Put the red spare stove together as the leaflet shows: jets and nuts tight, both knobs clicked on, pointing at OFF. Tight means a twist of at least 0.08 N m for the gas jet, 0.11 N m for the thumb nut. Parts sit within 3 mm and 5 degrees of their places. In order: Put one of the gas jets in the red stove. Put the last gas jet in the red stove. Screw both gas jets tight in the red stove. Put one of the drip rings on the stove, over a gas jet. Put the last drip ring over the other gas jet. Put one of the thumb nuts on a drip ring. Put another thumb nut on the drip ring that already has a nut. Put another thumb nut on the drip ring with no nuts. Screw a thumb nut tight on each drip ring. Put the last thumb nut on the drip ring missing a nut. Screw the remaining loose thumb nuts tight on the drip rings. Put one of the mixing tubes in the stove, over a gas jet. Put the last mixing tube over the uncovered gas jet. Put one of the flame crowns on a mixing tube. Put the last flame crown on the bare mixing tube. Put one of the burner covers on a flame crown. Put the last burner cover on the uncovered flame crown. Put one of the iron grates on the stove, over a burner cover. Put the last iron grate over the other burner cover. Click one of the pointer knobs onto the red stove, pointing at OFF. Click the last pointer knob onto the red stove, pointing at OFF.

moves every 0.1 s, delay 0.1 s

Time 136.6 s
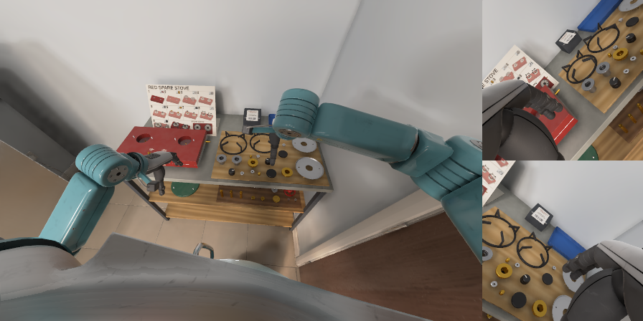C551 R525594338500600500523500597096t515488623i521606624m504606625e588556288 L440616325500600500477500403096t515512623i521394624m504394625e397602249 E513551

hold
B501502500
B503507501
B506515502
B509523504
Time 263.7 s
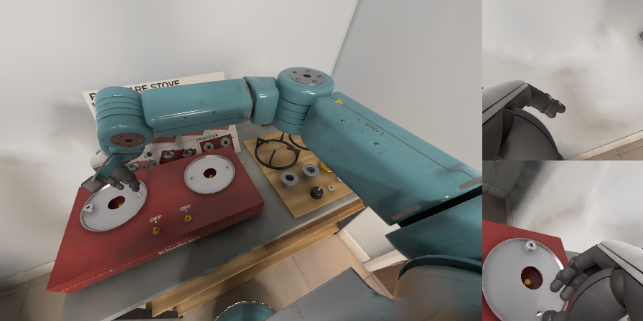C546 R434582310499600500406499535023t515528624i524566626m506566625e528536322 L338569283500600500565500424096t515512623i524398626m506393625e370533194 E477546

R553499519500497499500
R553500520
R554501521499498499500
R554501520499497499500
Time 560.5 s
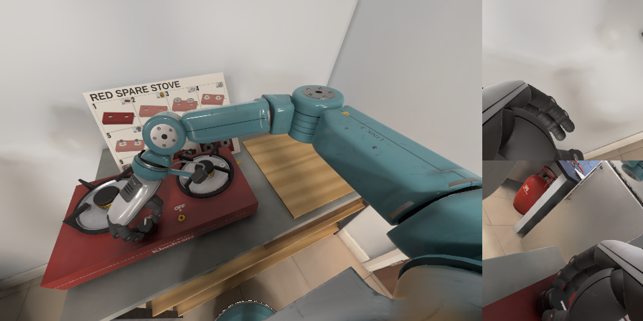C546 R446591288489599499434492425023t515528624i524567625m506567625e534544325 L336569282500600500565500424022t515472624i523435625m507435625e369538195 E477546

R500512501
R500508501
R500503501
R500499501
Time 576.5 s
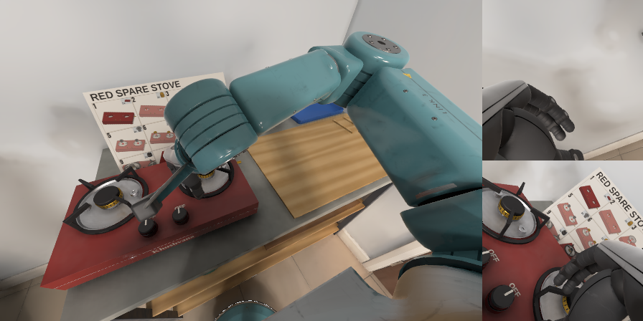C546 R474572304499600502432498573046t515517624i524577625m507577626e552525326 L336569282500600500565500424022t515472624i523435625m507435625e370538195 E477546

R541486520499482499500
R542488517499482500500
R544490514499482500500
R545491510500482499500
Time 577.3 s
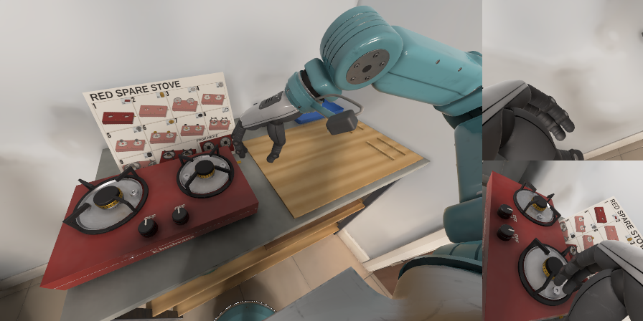C546 R510562315499600501405499531046t515517624i524577625m507577626e604533310 L336569282500600500565500424022t515472624i523435625m507435625e370538195 E477546

R515499500
R505500500500498499500
hold
hold
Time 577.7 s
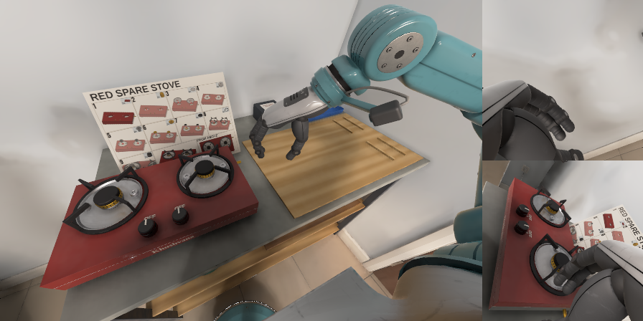C546 R518561315499600500402499521046t515517624i524577625m507577626e610535304 L336569282500600500565500424022t515472624i523435625m507435625e370538195 E477546

hold
hold
hold
hold
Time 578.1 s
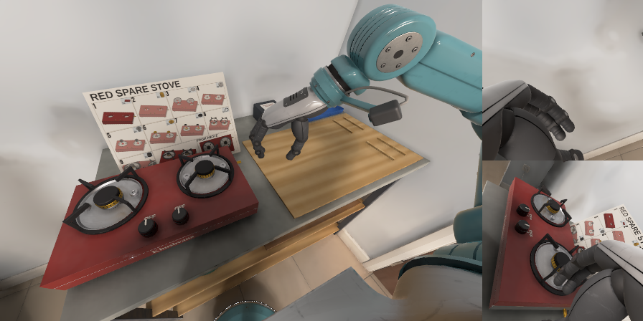C546 R518561315500600500402500521046t515517624i524577625m507577626e610535304 L336569282500600500565500424022t515472624i523435625m507435625e370538195 E477546

hold
hold
hold
hold
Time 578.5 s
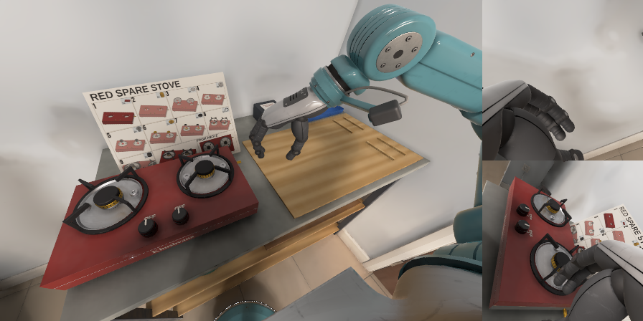C546 R518561315500600500402500521046t515517624i524577625m507577626e610535304 L336569282500600500565500424022t515472624i523435625m507435625e370538195 E477546

done
